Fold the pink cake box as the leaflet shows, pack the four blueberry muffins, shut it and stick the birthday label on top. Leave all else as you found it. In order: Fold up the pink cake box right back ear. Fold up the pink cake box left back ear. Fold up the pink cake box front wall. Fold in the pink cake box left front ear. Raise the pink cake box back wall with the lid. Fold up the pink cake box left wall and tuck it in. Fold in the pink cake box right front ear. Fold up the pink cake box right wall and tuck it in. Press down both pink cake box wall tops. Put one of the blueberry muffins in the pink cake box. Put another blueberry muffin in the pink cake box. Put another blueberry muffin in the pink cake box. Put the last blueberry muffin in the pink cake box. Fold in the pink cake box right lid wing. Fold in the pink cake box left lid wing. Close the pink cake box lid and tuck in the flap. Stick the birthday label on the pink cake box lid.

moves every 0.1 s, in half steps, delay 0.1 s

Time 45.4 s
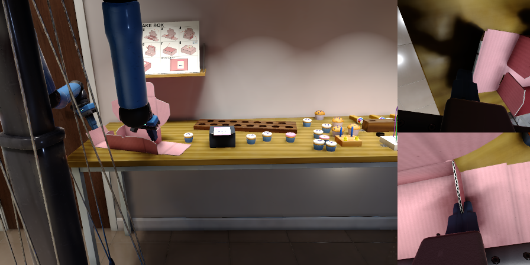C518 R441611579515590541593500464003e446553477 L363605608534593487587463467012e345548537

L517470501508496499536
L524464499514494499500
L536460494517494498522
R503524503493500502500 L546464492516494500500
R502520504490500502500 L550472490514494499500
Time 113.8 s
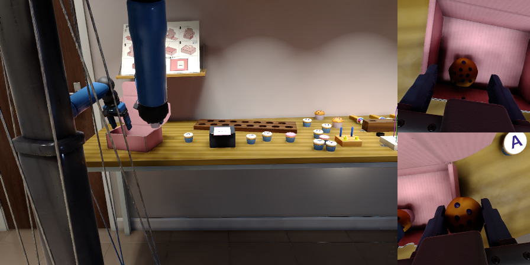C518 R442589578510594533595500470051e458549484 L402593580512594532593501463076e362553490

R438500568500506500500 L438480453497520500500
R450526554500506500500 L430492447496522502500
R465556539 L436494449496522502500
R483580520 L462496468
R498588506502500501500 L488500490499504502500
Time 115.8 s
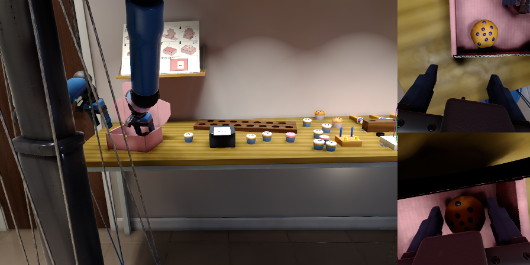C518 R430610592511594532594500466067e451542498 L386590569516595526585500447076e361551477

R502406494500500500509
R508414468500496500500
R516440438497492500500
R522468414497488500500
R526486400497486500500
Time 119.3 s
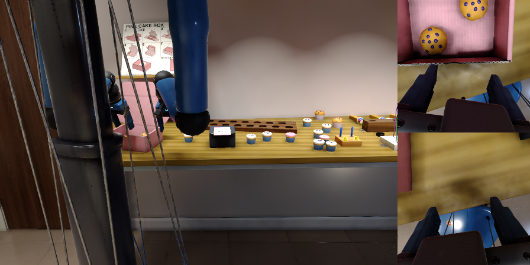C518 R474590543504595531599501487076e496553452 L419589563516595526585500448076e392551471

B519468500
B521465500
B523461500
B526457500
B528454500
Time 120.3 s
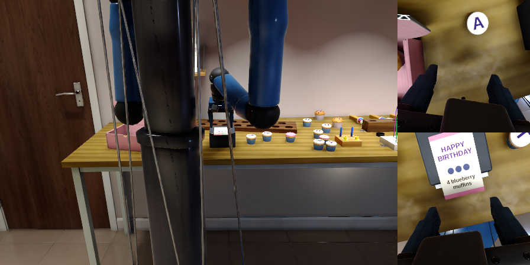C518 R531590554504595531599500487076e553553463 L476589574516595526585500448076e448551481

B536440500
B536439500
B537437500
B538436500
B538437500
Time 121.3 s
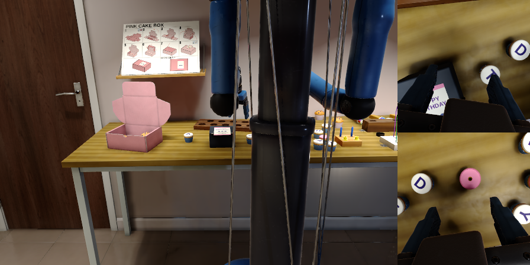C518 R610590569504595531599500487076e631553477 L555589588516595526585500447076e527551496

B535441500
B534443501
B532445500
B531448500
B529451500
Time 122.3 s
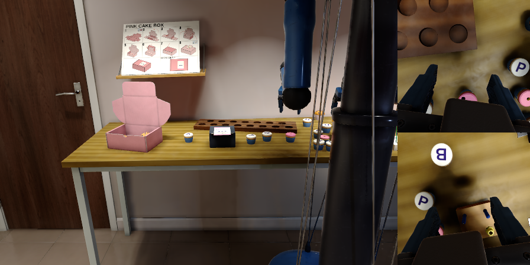C518 R669590579504595531599500487076e694553488 L614590599516595526585500447076e589551507

B517471500
B514476500
B512480500
B510484500
B507488500
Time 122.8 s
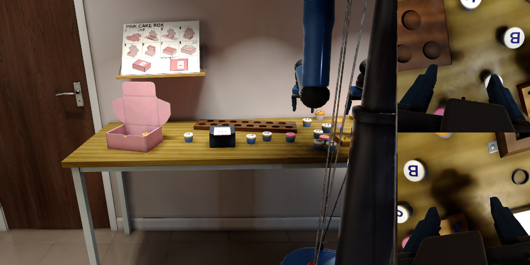C518 R683590582504595531599500487076e708553491 L628589601516595526585500447076e604551509

B504493500
hold
hold
hold
R494504547503488500500 L525502536504496498500
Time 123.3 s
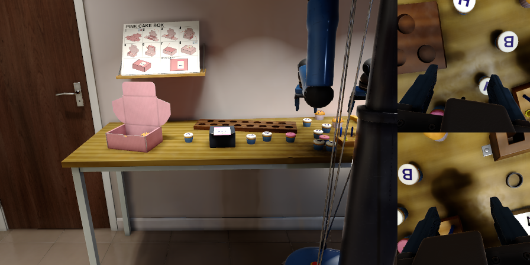C518 R685590582504595531599500487076e710553491 L630589602516595526585500447076e606551510

R494510594506474499500 L554506573508494496500
R495512613506470499500 L565506591509492495500
R493514614504470501500 L562506591509492495500
R492512613507470501500 L560506587509492495500
R492508600507472501500 L559504583511492493500
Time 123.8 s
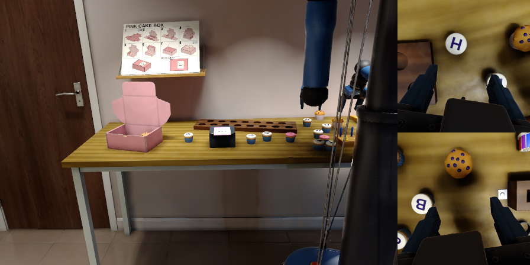C518 R683593611495593535599500513076e705550513 L646591624517592535589501454076e609553529

R494502560506484499500 L559502583511492493500
R497498519503494500500 L561502582511492493500
L561504582511492496500
L562504585511492496500
R502500501 L560504587511492493500
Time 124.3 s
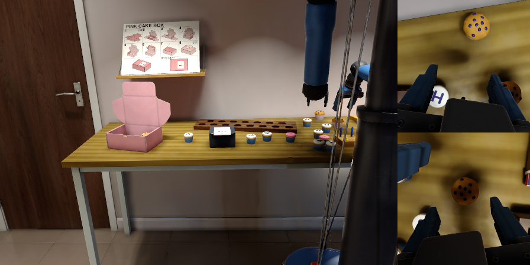C518 R683594618492593537598500521076e704548519 L663593647519587545592500461076e618550548

L554504579509492495500
L533502548505496497500
L510500516
hold
hold
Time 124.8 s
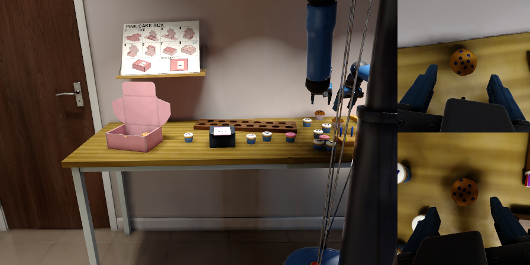C518 R683594619492593537598500521076e704548519 L671594658519585549593499464076e624547558

hold
hold
hold
hold
hold
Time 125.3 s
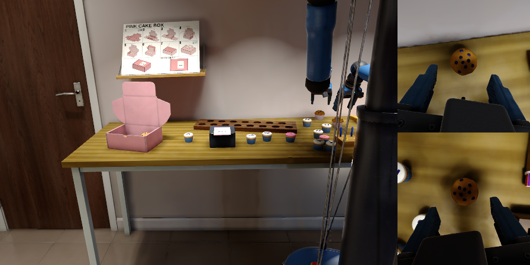C518 R683594618492593537598500521076e704548519 L671594658520585549593499464076e623547557

hold
R498530512500500500497 L507530516502500501497
R497564526 L513562534502500501496
R496576533 L517574543
R496572533500500500497 L516574540
R496562523 L511562527501500498497
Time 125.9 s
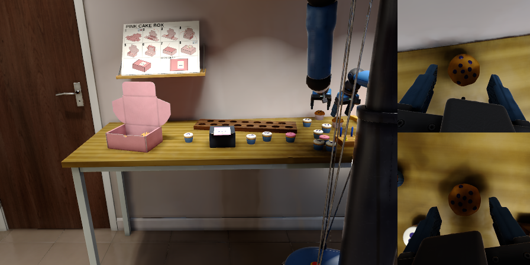C518 R682607624492593536598500521070e703546525 L673606665519585549593500464072e628543566

R497546513500500500497 L505546512
R497522503 L502522504500500500497
R498504499502500501497 L500504500
L501498498500500500497
R500500500500500500497
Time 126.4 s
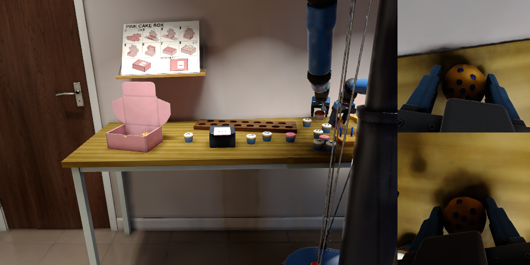C518 R681615626492593537598500521064e702545528 L674615667519585549593500464062e630541570

L500500500500500500497
R499498502500500500497 L499500502
R500498500 L499498502500500500497
R500498500500500500497 L500498500
L501498498500500500497
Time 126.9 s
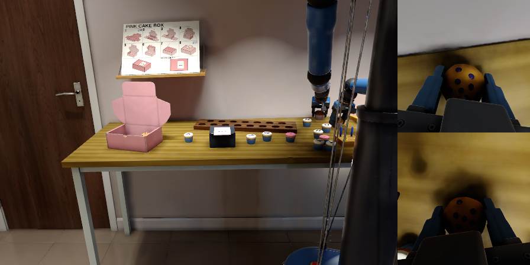C518 R681615627492593536598500521056e702545528 L674615668519585549593500464057e630541570

hold
hold
R498500499500500500497
R498500499500500500496 L500500500500500500497
L500500500500500500496
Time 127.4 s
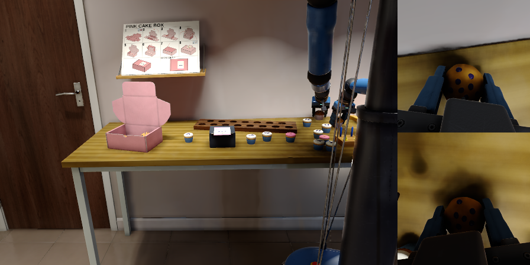C518 R681615627492593536598500521053e702545528 L675615668519585549593500464053e630541570

hold
hold
hold
R501500498500500500497
R501500498500500500496
hold
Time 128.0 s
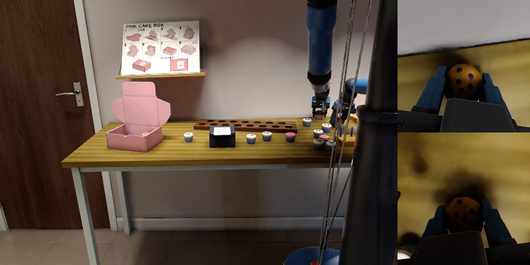C518 R681615626492593536598500521049e702545528 L675615668519585549593500464050e630541570

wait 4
L502500501
hold
hold
hold
R499488502 L500488500
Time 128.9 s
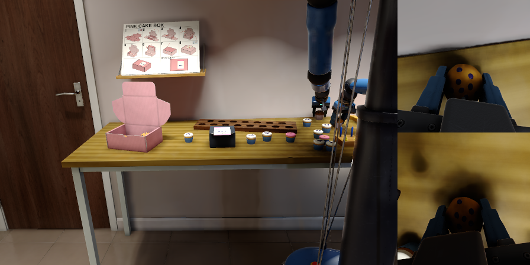C518 R681615626492593536598500521048e702545528 L675615668519585549593500464050e630540570

R500470500 L498472499
R501436496 L498438496
R502410486 L494410485
R504406464500506500500 L484406469
R505420444500512500500 L470422452500502500500
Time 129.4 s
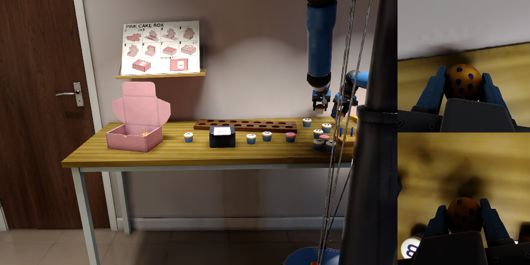C518 R682600624492593537598500520048e703547523 L674600666519585549593500464050e627544564

R507452420500518500500 L454452433500506500500
R508478400500522500500 L443482419500508500500
R507492391498526499500 L441496412500508500500
R507494391498526499500 L439496410500506500500
R507494391500526500500 L439498410500508500500
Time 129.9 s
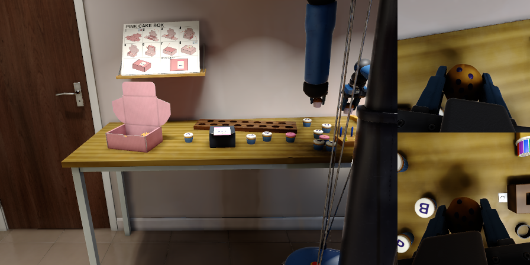C518 R683590600500593537600500501048e707552501 L660591646522585548591500458050e615552542

R508494400500524500500 L440498413500508500500
R506498437500516500500 L440498413500508500500
R502500478 L440498413500506500500
L438500415500506500500
L438500415500508500500
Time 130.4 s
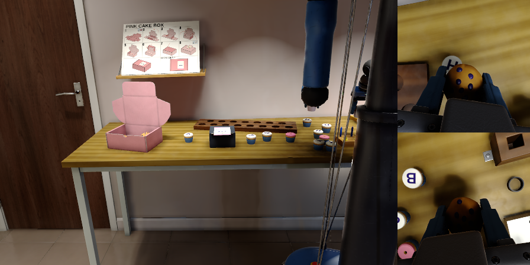C518 R685589583505593537599500487048e711553489 L643590622526584547588500452050e606552515

L440498413499508502500
L446496418499506502500
L467498449500504500500
L490500484
hold
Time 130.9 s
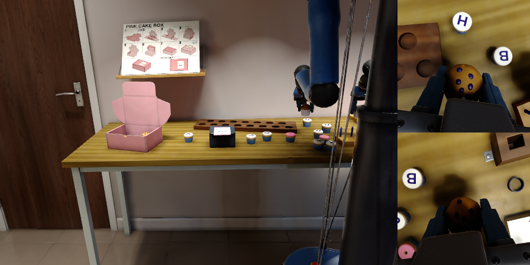C518 R685589583505593537599500487048e711553489 L630589603528584545585500447050e607547497

hold
hold
hold
L500498497
B499502500
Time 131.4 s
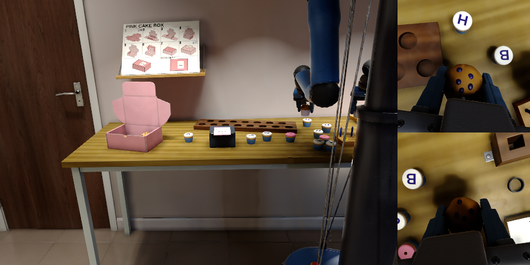C518 R685589583505593537599500487048e711553489 L630590604528585545585500447050e606547498

B497505500
B495508500
B494510500
B492513500
B490515500
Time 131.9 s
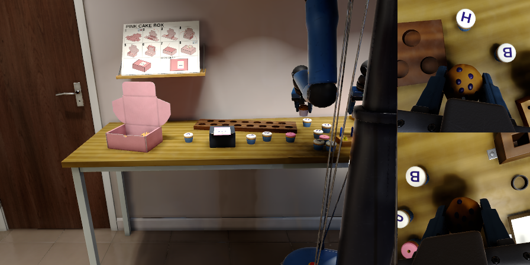C518 R680589582505593537599500487048e706553488 L625590603528585545585500447050e601547497

B489517500
B488519501
B487522501
B485524500
B484526500
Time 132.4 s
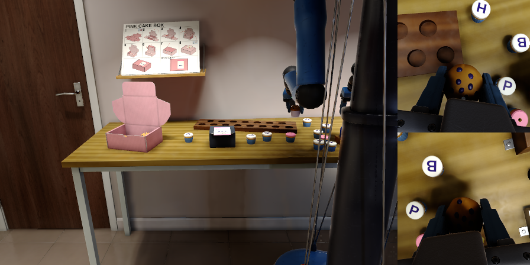C518 R667589580505593537599500487048e693553486 L612590600528585545585500447050e588547494

B482529501
B481531501
B480532500
B479533500
B478535500
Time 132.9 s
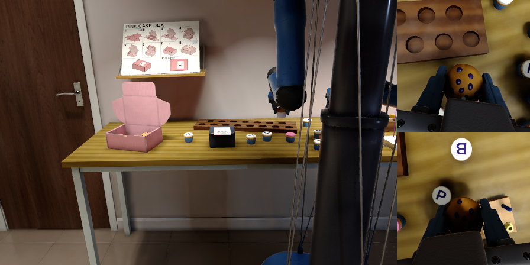C518 R649589576505593537599500487048e673553482 L595590596528585545585500448050e569547490

B478537501
B477539501
B476540501
B475541500
B474542500
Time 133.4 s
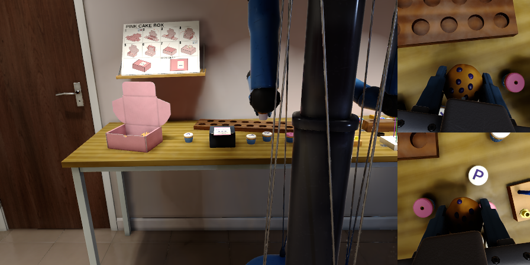C518 R622589571505593537599500487048e649553477 L567590591528585545585500448050e544547485

B473542501
B473543501
B473544501
B473544500
B472544501
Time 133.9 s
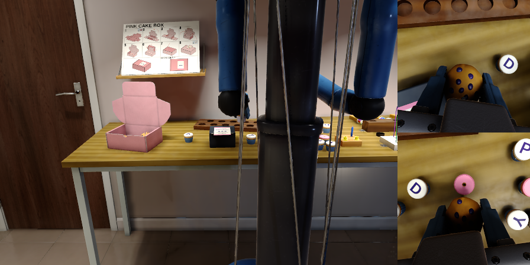C518 R594589565505593537599500487048e621553472 L540589585528585545585500448050e516547479

B472545501
B472545501
B473544500
B473544500
B473544501
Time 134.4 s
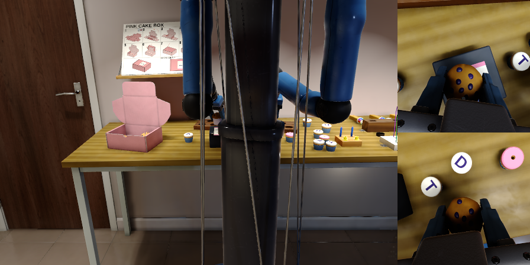C518 R568589560505593537599500488048e593553466 L514589580528585545586500448050e488547473

B473544501
B474543501
B474542500
B475540500
B475539501
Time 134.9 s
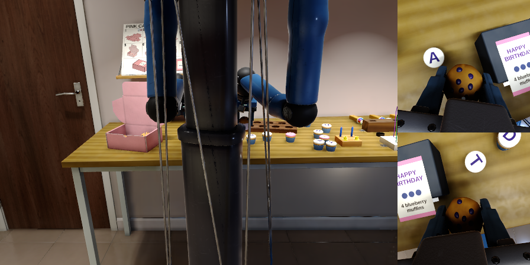C518 R538589554504593537599500488048e566553460 L484590574528585545586500448050e461547467

B476538501
B477537500
B478536500
R500500500 B479534501
B480532501
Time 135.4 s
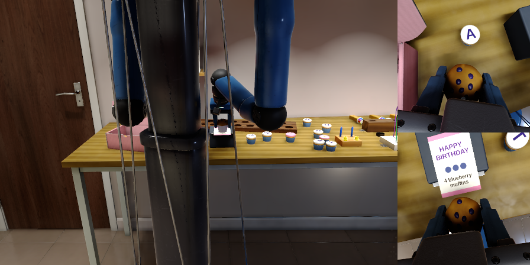C518 R515589549504593537599500488048e543553455 L460590568528585546586500449050e438547462

B482530500
B483528500
B484526501
B485524501
B487522500
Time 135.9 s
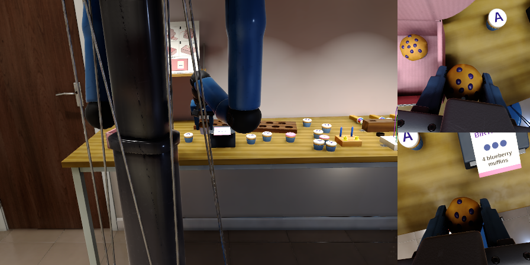C518 R499589546504593537599500488048e525553452 L444590565527585546586500449050e421547459

B488520500
B489517500
B491515500
B492512500
B494510500
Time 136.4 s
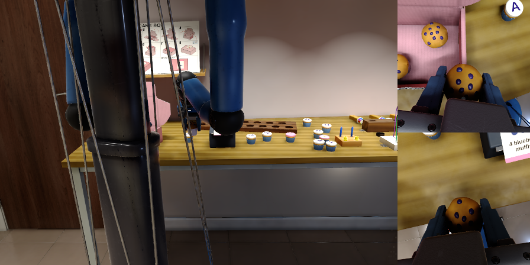C518 R487589543504593537599500488048e515553450 L432590562527585546586500449050e410547456

B495507500
B497505500
hold
B500504500
B500511501
